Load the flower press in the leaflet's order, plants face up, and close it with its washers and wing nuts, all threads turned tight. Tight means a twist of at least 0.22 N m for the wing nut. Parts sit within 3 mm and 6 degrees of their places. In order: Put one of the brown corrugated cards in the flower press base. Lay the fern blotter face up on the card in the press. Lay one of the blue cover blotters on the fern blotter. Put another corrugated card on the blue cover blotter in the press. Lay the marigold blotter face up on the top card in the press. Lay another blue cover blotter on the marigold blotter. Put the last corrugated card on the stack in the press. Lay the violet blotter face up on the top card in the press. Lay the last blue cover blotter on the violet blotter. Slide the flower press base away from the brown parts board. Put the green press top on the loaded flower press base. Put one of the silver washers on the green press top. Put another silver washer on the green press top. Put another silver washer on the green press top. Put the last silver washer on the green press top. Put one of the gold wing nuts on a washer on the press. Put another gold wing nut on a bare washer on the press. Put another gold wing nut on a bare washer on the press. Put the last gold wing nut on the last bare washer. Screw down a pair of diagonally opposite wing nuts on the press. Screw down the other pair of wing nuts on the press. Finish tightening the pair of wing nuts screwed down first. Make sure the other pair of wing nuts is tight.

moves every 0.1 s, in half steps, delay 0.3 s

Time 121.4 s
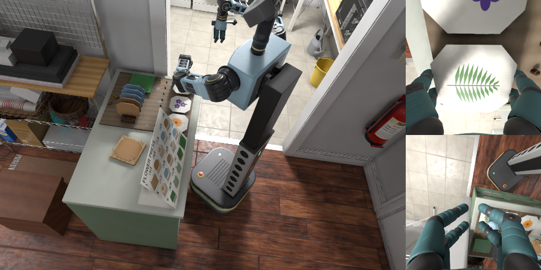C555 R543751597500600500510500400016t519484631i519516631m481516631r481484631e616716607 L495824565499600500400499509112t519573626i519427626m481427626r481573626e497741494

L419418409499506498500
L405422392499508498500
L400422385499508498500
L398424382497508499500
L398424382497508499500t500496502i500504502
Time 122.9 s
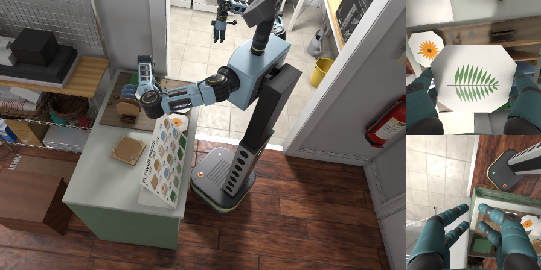C555 R543751597500600500510500400016t519484631i519516631m481516631r481484631e616716607 L446784507500600501402500522112t519573626i519427626m481427626r481573626e467720435

L434524352498508501500
L442534359498506501500
L458550371498506501500
L470566382498506501500
L481578390499506503500
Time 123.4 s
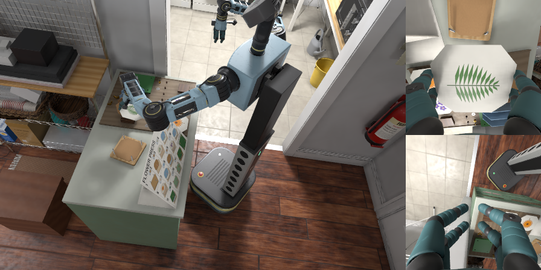C555 R542751597500600500510500400016t519484631i519516631m481516631r481484631e616716607 L431788478500600501404500527112t519573626i519427626m481427626r481573626e473715416

L487584394499506503500
L493582400
L493576409499504503500
L496560428500504500500
L497544447
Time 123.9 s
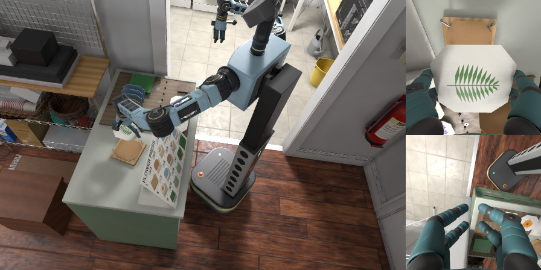C555 R542751597500600500510500400016t519484631i519516631m481516631r481484631e616716607 L426800457501600501405500530112t519573626i519427626m481427626r481573626e477714409

L500524470
hold
hold
L504498498499500503500
L502498499
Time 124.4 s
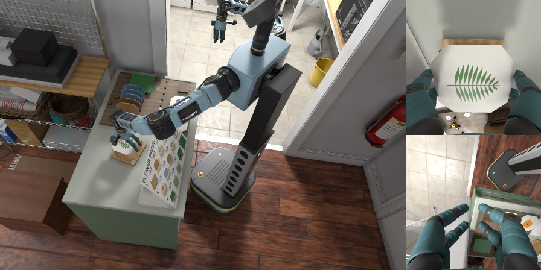C555 R542751597500600500510500400016t519484631i519516631m481516631r481484631e616716607 L424812443501600501406500533112t519573626i519427626m481427626r481573626e479716408

hold
hold
hold
hold
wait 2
L505500502
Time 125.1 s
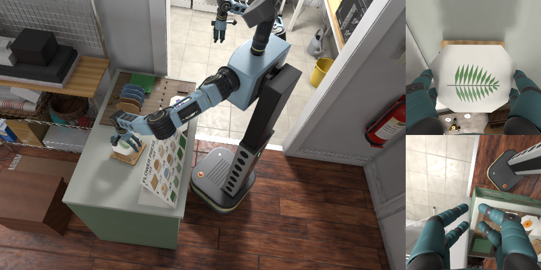C555 R542751597500600500510500400016t519484631i519516631m481516631r481484631e616716607 L424813443500600500406500533112t519573626i519427626m481427626r481573626e479716407

L505504502
L506506503t500496502i500503502m500506503r500496502
L506506503
hold
hold
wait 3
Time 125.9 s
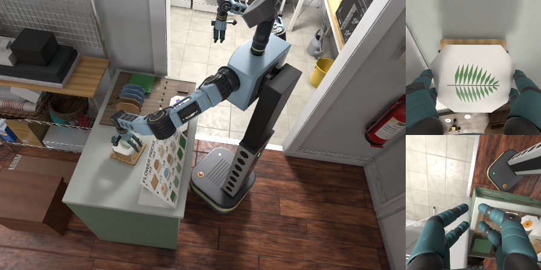C555 R542751597500600500510500400016t519484631i519516631m481516631r481484631e616716607 L425814443500600500406500533112t519573627i519426627m481427626r481573626e479716408

L503498501
L504498503
hold
L505498502
hold
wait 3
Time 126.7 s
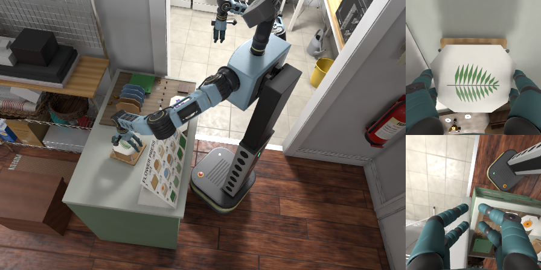C555 R542751597500600500510500400016t519484631i519516631m481516631r481484631e616716607 L425814444500600500406500533112t519573627i519426627m481427627r481573626e479716408

L502500499
L500502500
L499504498497500499500
L499506498
L501506497
L501508497
L502514499
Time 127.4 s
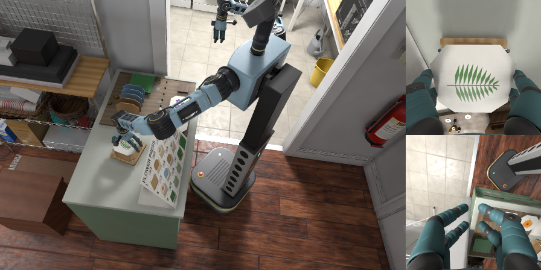C555 R542751597500600500510500400016t519484631i519516631m481516631r481484631e616716607 L425814444500600500406500533112t519573627i519426627m481427627r481573626e478716408

L503520501e491508514
L503530501
L502536499
L502542499
L502544499t500497501i500503501m500505502r500497501
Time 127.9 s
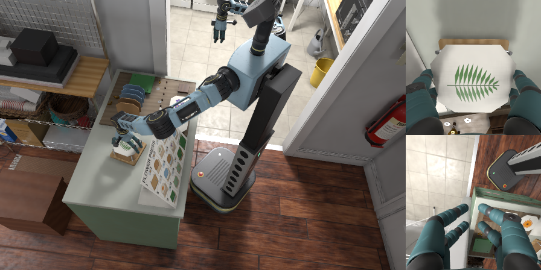C555 R542751597500600500510500400016t519484631i519516631m481516631r481484631e616716607 L425817443500600499406501533112t519573627i519426627m481427627r481573626e478718409

L502534499t500499500i500501500m500502500r500499500
L503524501t500501499i500499499m500499499r500501499
Lt500503498i500497498m500497498r500503498
L503504501t500504498i500496498m500496498r500504498
Li500495497
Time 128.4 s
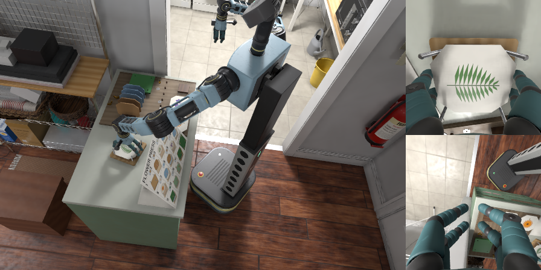C555 R542751597500600500510500400016t519484631i519516631m481516631r481484631e616716607 L425824443501600499406501533112t519573627i519426626m481427626r481573626e476722413

L502496499t500503498m500497498r500503498
L502484499t500502499
L502468499t500502499i500500499m500498499r500502499
L502440499
L504416503
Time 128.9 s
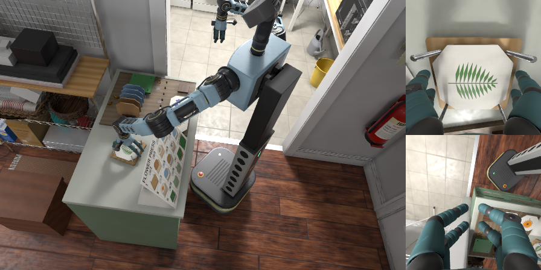C555 R542751597500600500510500400016t519484631i519516631m481516631r481484631e616716607 L425827443500600499406500533112t519577624i519421623m481422624r481577624e476723414

L504398516501502497500
L506392537504504495500
L509394570509506491500
L512398602514508488500
L513404629519510485500
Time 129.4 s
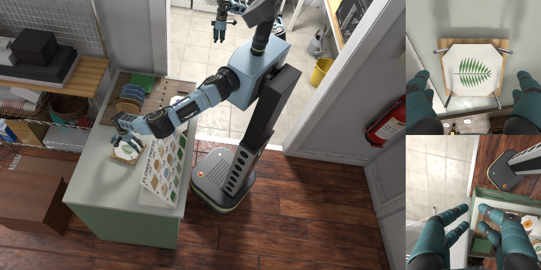C555 R542751597500600500510500400016t519484631i519516631m481516631r481484631e616716607 L425815444500600499406500533112t519579623i519421622m481420623r481579623e478717409

L517406645523512484500
L525404647523512484500
L536400643523512484500
L549394637525512483500
L560390629526512484500
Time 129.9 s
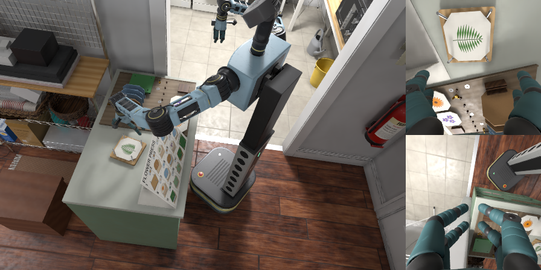C555 R542751597500600500510500400016t519484631i519516631m481516631r481484631e616716607 L427795463507599508408503538112t519579623i519421622m481420623r481579623e476714410

L566386623526512484500e480490535
L569384620526512484500e479486538
L571384619526512484500
L573386618526512484500
L576394616524512485500
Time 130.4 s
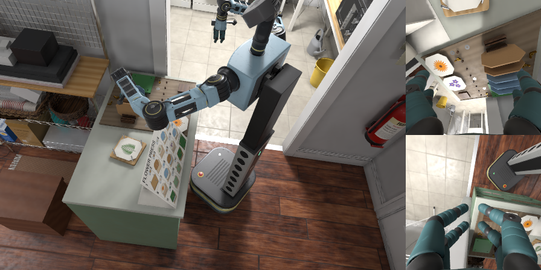C555 R542751597500600500510500400016t519484631i519516631m481516631r481484631e616716607 L434777488517596521411506545112t519579623i519421622m481420623r481579623e472714417

L581404611524512485500
L587420606523510488500
L593434600523510488500
L596444597524508490500
L597450596524508490500
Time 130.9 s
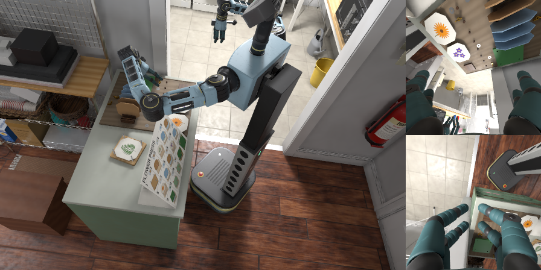C555 R542751597500600500510500400016t519484631i519516631m481516631r481484631e616716607 L450753514530589536416506554112t519579623i519421622m481420623r481579623e468712426

L599452595524508490500
L599454595522508491500
L595456591521508489500
L586458584520506490500
L568466566516506492500
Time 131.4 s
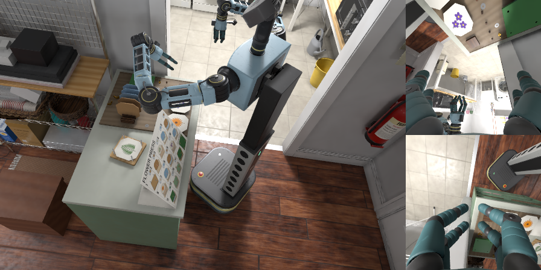C555 R543751597500600500510500400016t519484631i519516631m481516631r481484631e616716607 L468742534538580546420503560112t519579623i519421622m481420623r481579623e465713436

L551476546513504495500
hold
L514494510
hold
hold
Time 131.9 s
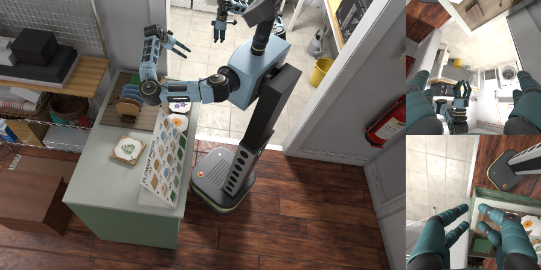C555 R543751597500600500510500400016t519484631i519516631m481516631r481484631e616716607 L484734550545572553423501564112t519579623i519421622m481420623r481579623e464714447

hold
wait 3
L500500496
hold
hold
hold
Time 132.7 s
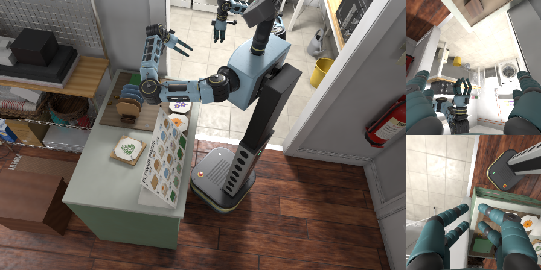C555 R543751597500600500510500400016t519484631i519516631m481516631r481484631e616716607 L486733552545571554423500564112t519579623i519421622m481420623r481579623e465715448

hold
B500501505
B500502513
B500503523
B500504532
B500506541
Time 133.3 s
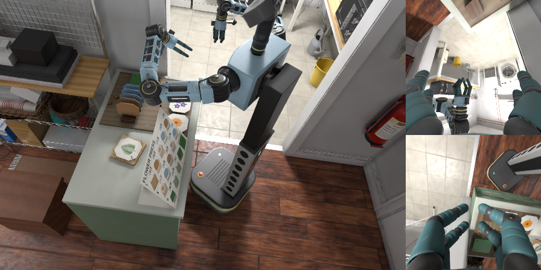C555 R542751597500600500510500401016t519484631i519516631m481516631r481484631e615716607 L485734551545571555423500564112t519579623i519421622m481420623r481579623e465715447

B500507549
B499508557
B499509564
B500510569
B500511573
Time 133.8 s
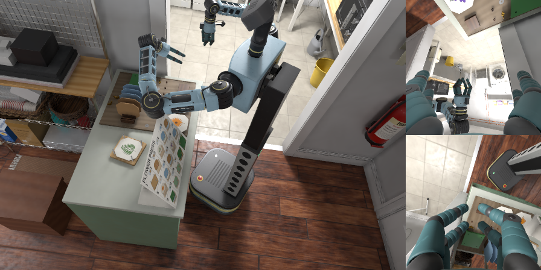C555 R523751587500600500525500403016t519484631i519516631m481516631r481484631e598716608 L474734533536571561414500551112t519579623i519421622m481420623r481579623e469715430

B499511577
B499512580
B499512582
B499512582
B499511581
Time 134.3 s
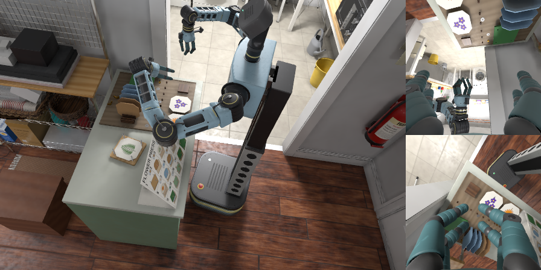C555 R497751565500600500548500412016t519484631i519516631m481516631r481484631e562716602 L462734501521571568404500529112t519579623i519421622m481420623r481579623e484715397

B499511579
B499511575
B499510571
B500509566
B500509560
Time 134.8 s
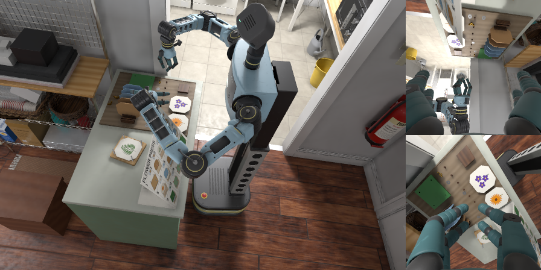C555 R472751526500600500574500433016t519484631i519516631m481516631r481484631e523716585 L460734454497571571400500496112t519579623i519421622m481420623r481579623e511715365

B500508552
B499506544
B500505536
B500504527
B500503518
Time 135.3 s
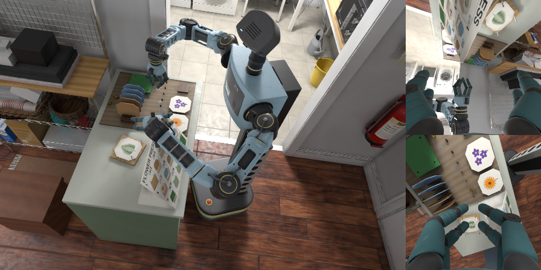C555 R462751495500600500587500451016t519484631i519516631m481516631r481484631e498716563 L467734423481571568404500474112t519579623i519421622m481420623r481579623e538715347

B500501508
hold
hold
hold
hold
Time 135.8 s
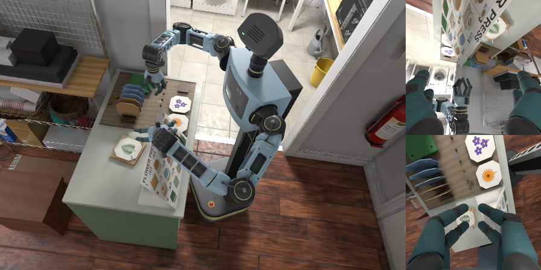C555 R461751485500600500591500458016t519484631i519516631m481516631r481484631e490716554 L471734413476571567406500467112t519579623i519421622m481420623r481579623e550715342

hold
R493510507500510500500i500499500
R480526518500522500500m500499500r500501500
R453554537500544500500
R430580556500564500500
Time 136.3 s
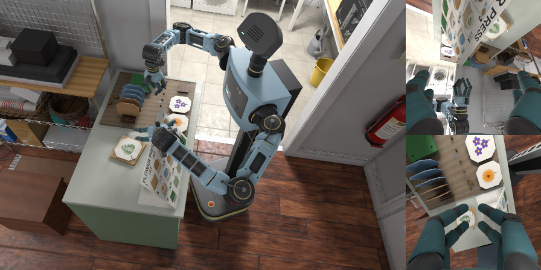C555 R461751486500600500590500457016t519484631i519516631m481516631r481484631e490716554 L471734414476571567406500467112t519579623i519421622m481420623r481579623e549715343

R411602572502582501500
R397616582502594501500
R391622588501600503500
R388622590501600503500
R388608590502598504500
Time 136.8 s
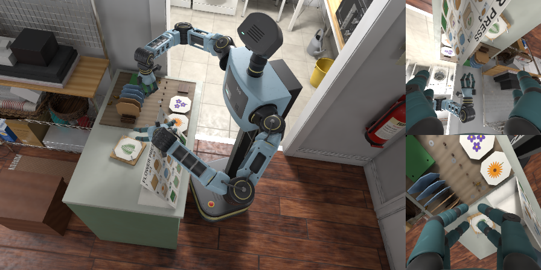C555 R449764494501600500569499428015t519484631i519515631m481515631r481485631e493718556 L471734414476571567406500467112t519579623i519421622m481420623r481579623e549715343

R391588588502592504500
R408560577502576504500
R430538560502558504500
R458518537502536504500
R478506520
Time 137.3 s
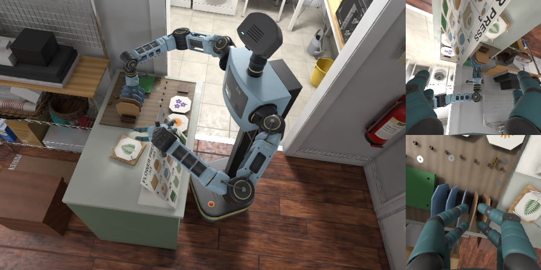C555 R429784510502600499517499401015t519484631i519515631m481515631r481485631e492724553 L471734414476571567406500467112t519579623i519421622m481420623r481579623e550715343

hold
hold
hold
hold
hold
